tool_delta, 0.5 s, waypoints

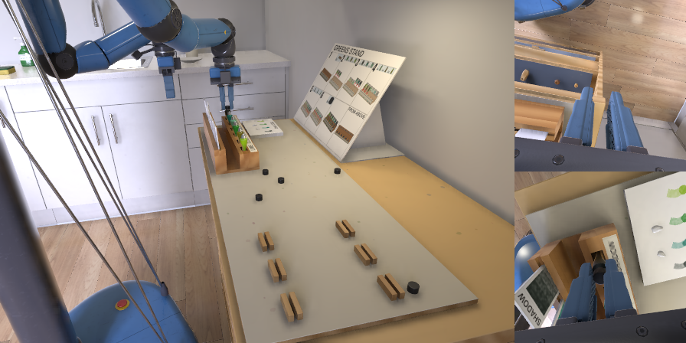R -107 285 1108, 0 100 0, 99 0 11, 15. L -300 253 1159, 1 100 -1, -22 1 97, 19. Base. Camera 387, -1 43 90, 100 3 0

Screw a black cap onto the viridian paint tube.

R500501501500500526515 L500500500 B500500500
